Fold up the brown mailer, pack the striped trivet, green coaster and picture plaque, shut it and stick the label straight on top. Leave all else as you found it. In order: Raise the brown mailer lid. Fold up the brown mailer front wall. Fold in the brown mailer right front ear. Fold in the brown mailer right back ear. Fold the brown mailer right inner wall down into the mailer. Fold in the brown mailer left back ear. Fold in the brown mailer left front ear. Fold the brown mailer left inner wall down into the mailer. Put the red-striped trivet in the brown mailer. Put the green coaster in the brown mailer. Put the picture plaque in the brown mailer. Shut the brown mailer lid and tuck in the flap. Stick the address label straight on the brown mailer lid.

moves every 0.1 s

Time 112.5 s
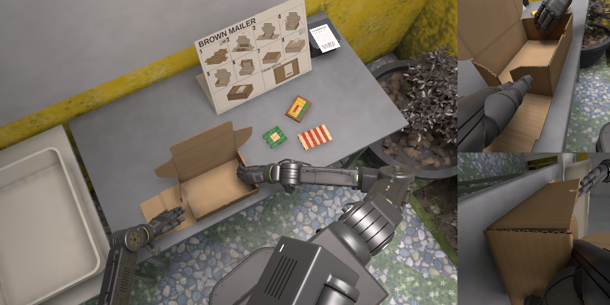C569 R523811351473575561409501458003t508532602i516548603m503549604r490549602l476549591e624755322 L462809296535590475463488408025t547413563i523380582m504371585r486381586l467397572e437751215

L474502546493495496500
L480501540494496496500
L489500524
L496499509
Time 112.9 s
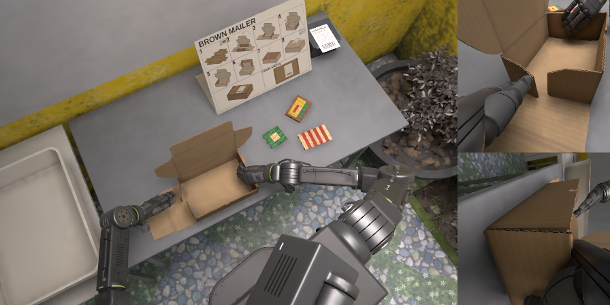C569 R523811351473575560409501458003t508532602i516548603m503549604r490549602l476549591e624755322 L455810310541586470467483407025t547413563i523380581m504371585r486381585l467397572e439752231

hold
hold
Ll499499498
L507501503501502501500
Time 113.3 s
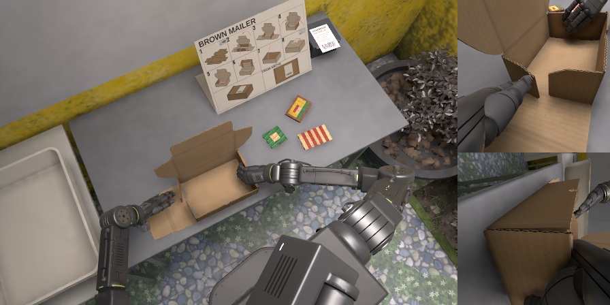C569 R523811351473575560409501458003t508532602i516548603m503549604r490549602l476549591e624755322 L455810310540587470468483407025t547413563i523380581m504371585r486381585l466397572e439752231

L520502507504506502500
L530503513507509504500l500499499
L534504518509508505500
L534504522508505505500l500499498e508506512
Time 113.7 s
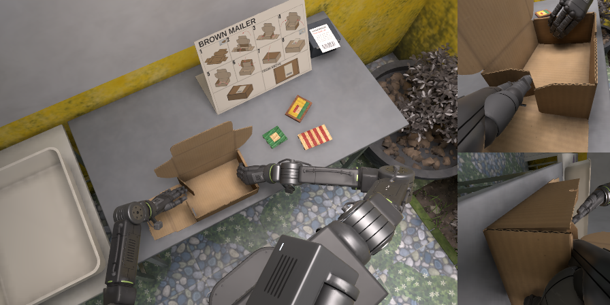C569 R523811351473575560409501458003t508532602i516548603m503549604r490549602l476549591e624755322 L464811315533591474460489409025t547413563i522380581m503371586r486381585l466397572e441754233

L533503524507501505500l500498498
L526501520505499504500
L515500512503499503500l500499498
L497499498499500500500r499497496l500499498
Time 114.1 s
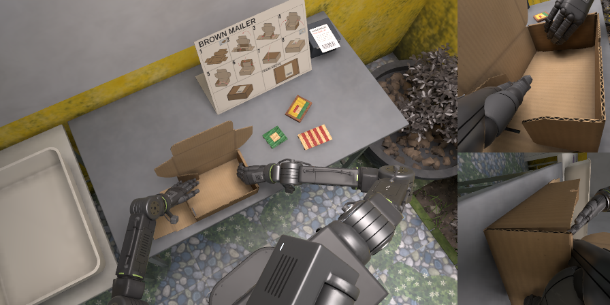C569 R523811351473575560409501458003t508532602i516548603m503549604r490549602l476549591e624755322 L472812321529593479461492408025t547413563i523380581m504371586r486381586l467397572e444756237

L477498483496500496500r499496495l500500499
L460497473492497493500
L451495471489492492500m499500500r499497496
L457495466493490496500r500501500l499498497
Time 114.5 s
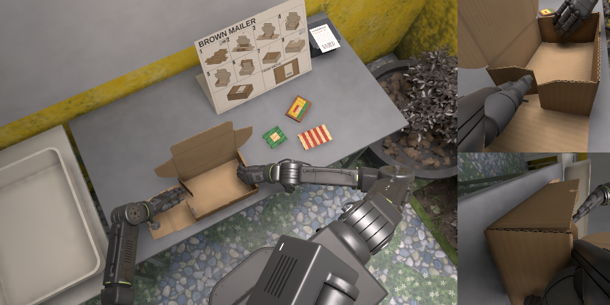C569 R523811351473575560409501458003t508532602i516548603m503549604r490549602l476549591e624755322 L461811313536589473463487408025t547413563i523380581m504371586r485380584l467398574e440753233

L473496457503491503500
L488498446512494509500r500501500
L495499441516496512500r500496495
L494500441517498512500e496474424
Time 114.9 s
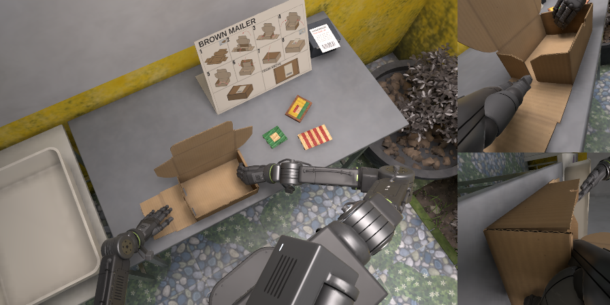C569 R523811351473575560409501458003t508532602i516548603m503549604r490549602l476549591e624755322 L453810294529595488473496404025t547413563i523380581m504371586r486382587l467398573e436750210

L489502444517499512500
L480506448517501511500
L469511453517503511500
R500506501500499502500 L461517461516504511500
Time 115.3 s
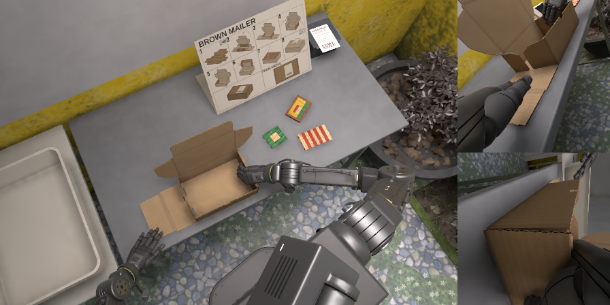C569 R523811351473575560409501458003t508532602i516548603m503549604r490549602l476549591e624755322 L444812276516598509471513405025t547413563i523380581m504371586r486381585l466398573e436739188

R501506501499499504500 L457522469514504510500
R502506502498500506500 L464526482511504507500
R502505502498500506500 L480531497508503504500
R502505502498500506500 L493527505
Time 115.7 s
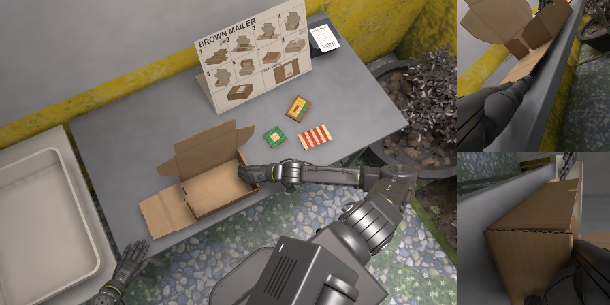C569 R523811351469575558409495458003t508532602i516548603m503549604r490549602l476549591e625753322 L433821271509597521466523409025t547413563i523380581m504371586r486381585l466397573e441743184

R502506502498500507500 L500517506502500502500
R502506502498500506500 L505506507
L512501512
L518500517500500500500r500501500
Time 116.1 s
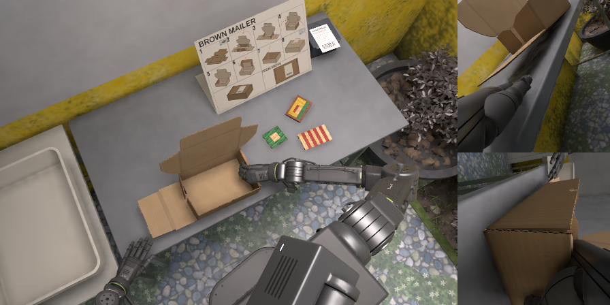C569 R524811351465575557410489459003t508532602i516548603m503549604r490549602l477549591e626752323 L436824275508597522466524409025t547413563i523380581m504371586r486381585l466397572e443747186

L522500520r500498497
L518499517
L511499510
hold
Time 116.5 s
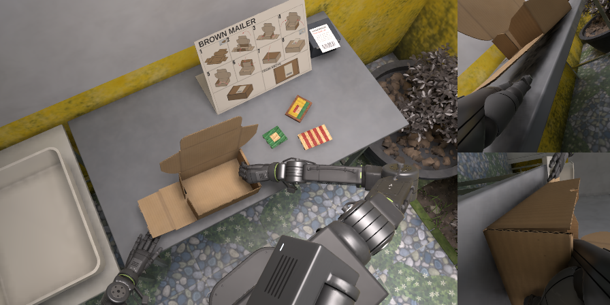C569 R524811351465575557410489459003t508532602i516548603m503549604r490549602l477549591e626752323 L441824280508597522466524409025t547413563i523380581m504371586r486381586l466397572e442749189

hold
hold
R499506500502499498500 L500485505497503501500l500499498
R498506500503499495500 L500471510494506502500e480478507
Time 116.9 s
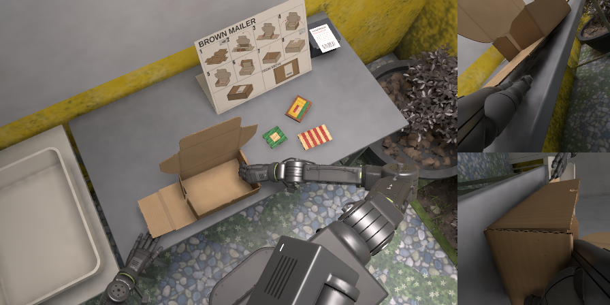C569 R524811351465575557410490458003t508532602i516548603m503549604r490549602l477549591e626752323 L441823280508597522465523409025t547413563i523380581m504371586r486381585l466397572e442748189

R498506499504500494500e495511494 L501461515493510503500
R497506499504500493500e494512492 L503460517494512503500l500499499
R497506499504500493500 L505461520495515503500l500498498
R497506499504500493500 L508462522496516502500l500499498
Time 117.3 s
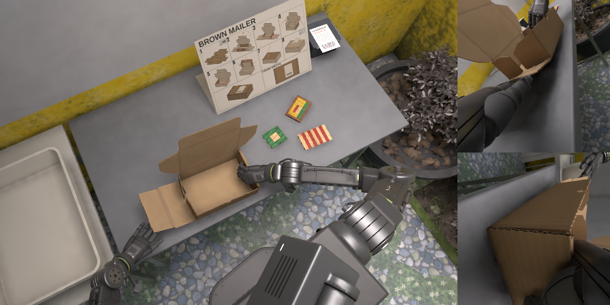C569 R523811351472575560409500458003t508532602i516549603m503548604r490547602l477547591e625754322 L443807286506599512449514415025t547413563i522380582m503371586r486381585l467396571e435741194

R498506499503500495500 L512465525496517501500l500499498
Rr500497499 L516468526497518501500l500501500
L520474528498518501500i500499498
L523478529499517501500
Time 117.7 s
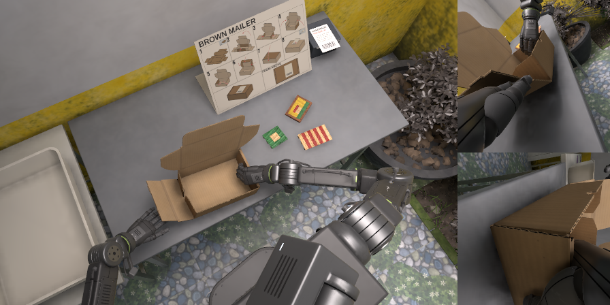C569 R523812351474574562409504458004t509532602i515549603m503548604r490547602l477547591e624756321 L448797296507599507432510428024t547413563i522381582m503372587r486381585l467397571e432741204

L526483530500516500500i500498497
R500505500 L527486529500514500500l500500501
L520492520500510500500i501500500m500498497
L510496510i500500501
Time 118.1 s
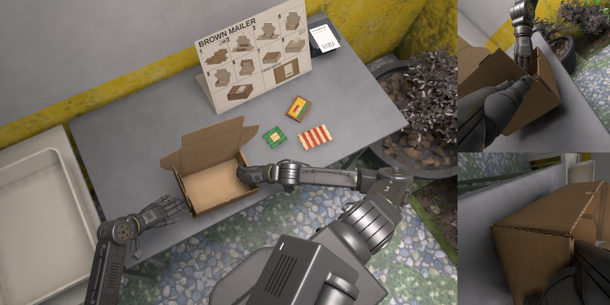C569 R523812351474574562409504458003t509532602i515549603m503548604r490547602l477547591e624756321 L457792304507600506421509439025t547413563i523379580m503373587r486381585l467397572e432744216

Lm500497496
hold
Ll500500499
L500500500m501498498r500501500
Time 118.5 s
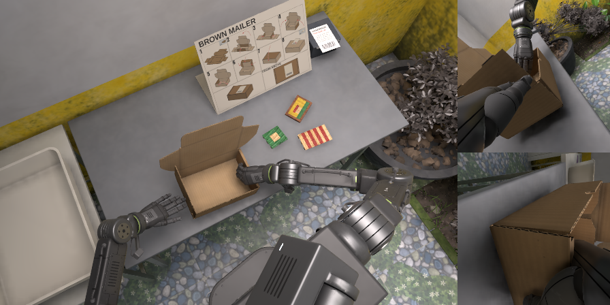C569 R523812351474574562409504458003t509532602i515549603m503548604r490547602l477547591e624756321 L457792305508600506421510440025t547413563i522379581m503372586r486381585l467397572e432745217

R498505499499501500500 L497500501r499498497
R495505499499503501500 L494500501
R493505498499504502500 L492500500500501500500m500499499
R493505498499504502500 L492500500l500500501
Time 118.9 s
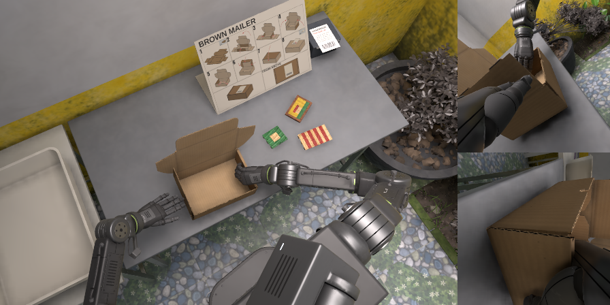C569 R521812351475574562408502461003t508532602i516548603m503548604r490548602l477547591e623758319 L455792305508600506420510440026t547413563i522379581m504371585r485381586l467397571e432744217

R495505498 L494500500r500497496
hold
hold
hold
R499505500501500498500 Ll500500499
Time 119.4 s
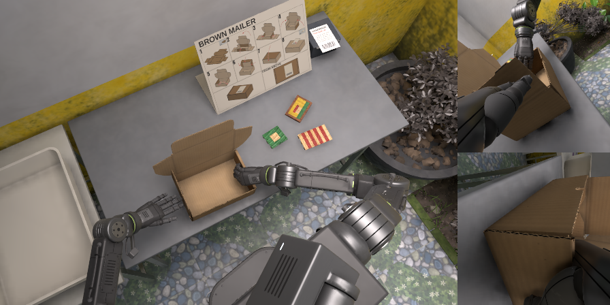C569 R520812351475574562407501462003t508532602i516548602m503548604r490548602l477548591e622759318 L454792305508600506420510440026t547413563i522379581m504371585r485381585l467397572e432744217

R499505500502500495500
R499505500503500493500
R500505500503500493500
R500505500502500495500 Lr500501500
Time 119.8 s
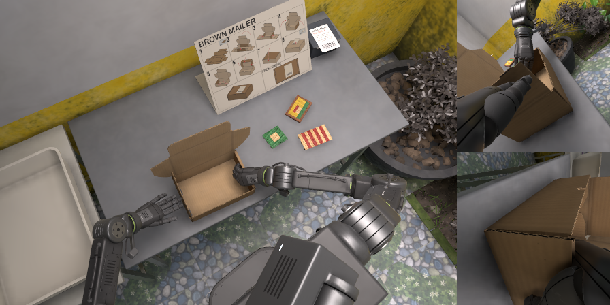C569 R520812350480574564408508462003t508532602i516548603m503548604r490548602l477548591e620761318 L453792305508600506420510440026t547413563i522379581m504371585r485381585l467397571e432744217

Ri501486494m501490496r501495498 Lr500498497l500500501
hold
R501505501500500499500 Lm500499499
hold
hold
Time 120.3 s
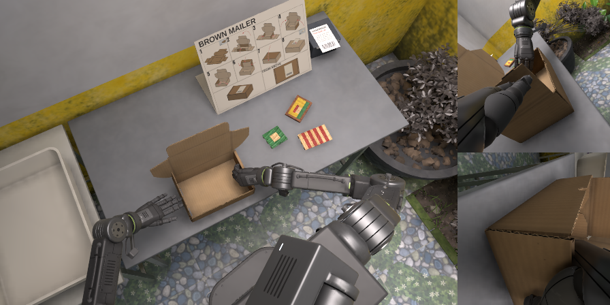C569 R520812350482574565408511462003t508532602i515549603m503549604r490548602l477547591e620761318 L454792305508600506420510440026t547413563i522379581m504371585r486381586l467397572e432744217

Li500501500m500500501r500496496l500500499
Lt509506503i499504505m500502502
Lt519527517i498513513m500509509r500501501l500500501
Lt512552532i497523518m500522515r502513512l503504505
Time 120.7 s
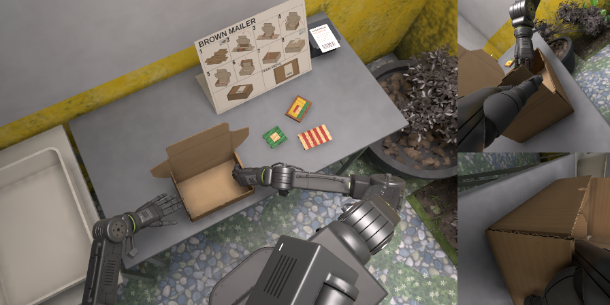C569 R520812350482574565408511462003t508532602i515549603m503549604r490548602l477547591e620761318 L454792305508600506420510440033t561428572i521388590m503377592r486380584l467397572e432744217

Lt483571538i497522516m500529514r503521515l506509510
Lt451572525i497519510m500525510r503525515l507510510
Lt455548509m500514504l506511509
Lt472525499m500511502r501511504l504507505
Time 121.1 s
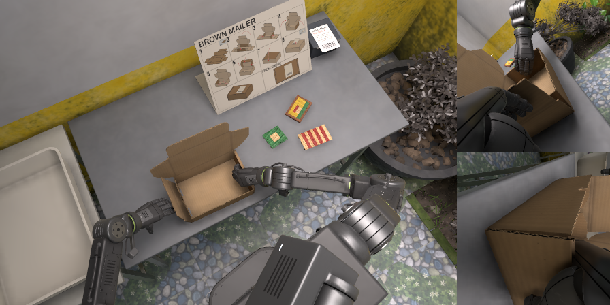C569 R520812350482574565408511462003t508532602i515549603m503549604r490548602l477547591e620761318 L454792305508600506420510440081t520505605i517410604m503407605r489406602l475410584e432744217

Lm500508501
Lt496504499m500506500l501501501
hold
Lm500500499
Lt499498500i500502501m500502499r500501500l500501501
L504496507501500500500t499493501i500511501m500506499r500507500l501505503
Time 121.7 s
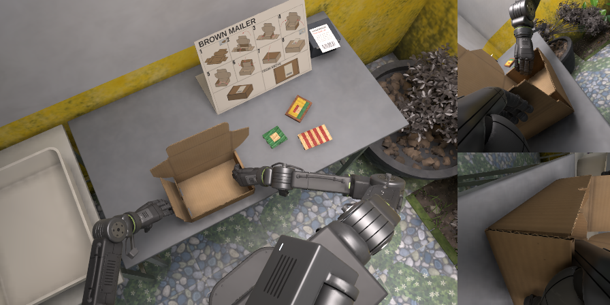C569 R520812350482574565408511462003t508532602i515549603m503549604r490548602l477547591e620761318 L454792305508600506420510440081t513510603i517411604m503415605r489411602l476412586e432744217

L509491517504499500500t500488501i500514501m500505500r500512500l501509504
L514487525506498501500t500492501m500506501r500512500l501509504
L517487528508497502500t500494501m500505501r500505500l500506503
L519491525511495503500t500497500m500501500r500503500
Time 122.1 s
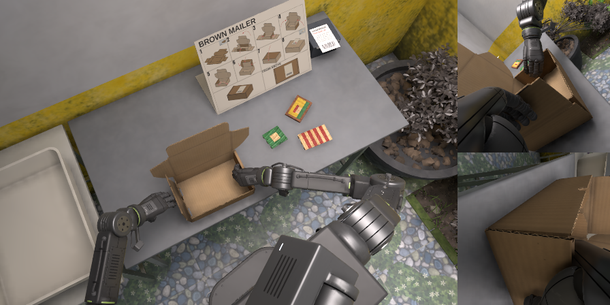C569 R520812350482574565408511462003t508532602i515549603m503549604r490548602l477547591e620761318 L458789312507599512421513440063t513500605i517425605m504424606r489423602l477422590e433745222

L520496520515494504500t500487500i500506500m500502499e504506497
L521501515517493505500t501476498i500512500m500505499
L520504512519493506500t500501500i500499500m500501500
L520508511519493506500
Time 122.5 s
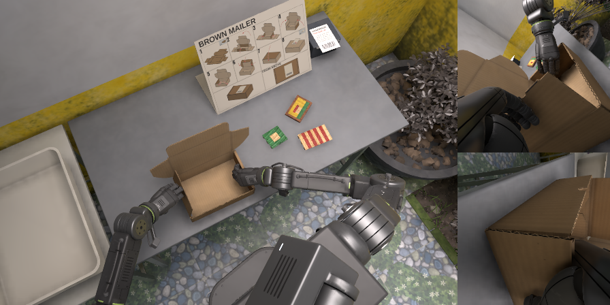C569 R520812350482574565408511462003t508532602i515549603m503549604r490548602l477547591e620761318 L464788319499595531426520436041t513484604i517432605m504429605r489424602l477423591e435748220

L519511512519493506500m500496501
L518514512518493507500i500495500m500498500
L517518512518493507500i501493500
L515521511517492509500i501493500
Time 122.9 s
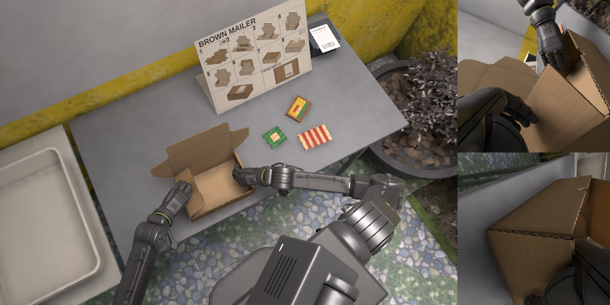C569 R520812350482574565408511462003t508532602i515549603m503549604r490548602l477547591e620761318 L469791323490586549429528436056t513496605i517430605m504425605r489425602l477423591e441756216

L513523511515492510500i501493500
L509519507511493509500
hold
hold
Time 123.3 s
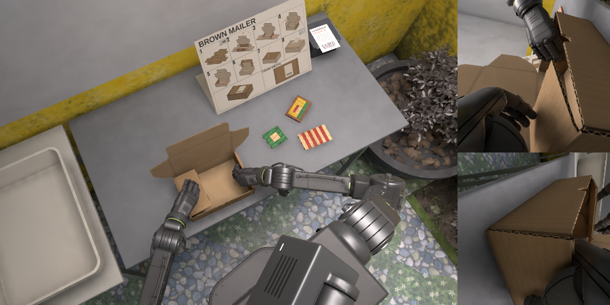C569 R520812350482574565408511462003t508532602i515549603m503549605r490548602l477548591e620761318 L473798327477575562431533435060t513496605i517422605m504425605r489425602l477423591e452765214

Li501500499
Li501501499
Li501500500m500501500r500501500l500502501
L500506500498500505500t500497500i500507501m500505500r500505500l500506501
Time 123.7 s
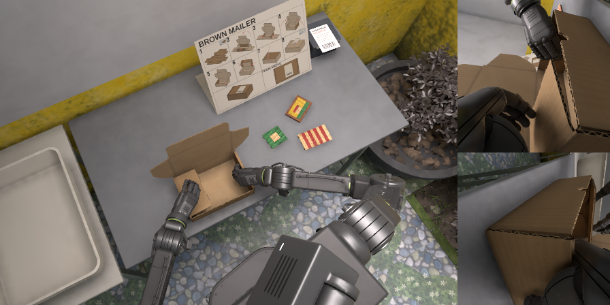C569 R520812350482574565408511462003t508532602i515549603m503549605r490548602l477547591e620761318 L473798327475574562432532435060t513496605i517421605m504426605r489425602l477424592e452766214

L500514499497499511500i500508501
L499518498494500515500t500497500i500507501m500505500r500505500l500504500
Rm501489495r500495498 L498517498492502515500t500497500i501505500m500505500r500505500l500503499
L498514500490505513500t500497500i501505500m500505500r500505500l500503500
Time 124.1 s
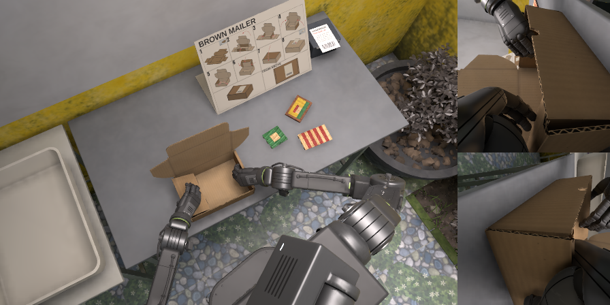C569 R520812350482574565408511462003t508532602i515549603m503549605r490548602l477548591e620761318 L472804327464573558427516434051t513492605i517426605m504433605r489432602l477431592e455768215

L497514501490506512500t500497500i501505500m500505500r500505500l500504500
L497512501491506510500t500497500i501499500m500499500r500505500l500505500
L497509500494507507500t500496500m500499500r500505500
L496506500496508504500t500496500r500505500l500504500
